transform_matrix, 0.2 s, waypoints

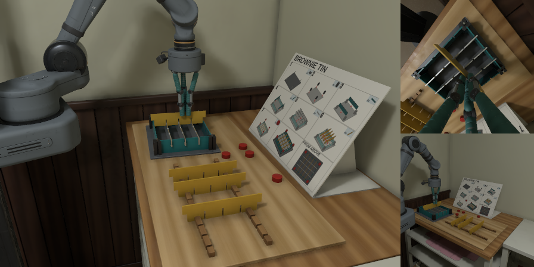R 499 2 96, -1 1 -100, 36 93 0, 7. Base. Camera -9 -873 470, 50 77 -41, 84 -54 0
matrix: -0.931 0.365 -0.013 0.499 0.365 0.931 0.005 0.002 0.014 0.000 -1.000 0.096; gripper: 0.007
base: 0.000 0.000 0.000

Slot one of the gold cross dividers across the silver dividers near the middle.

matrix: -0.934 0.358 -0.007 0.499 0.358 0.934 -0.001 0.002 0.006 -0.003 -1.000 0.070; gripper: 0.000
base: 0.000 -0.001 0.000
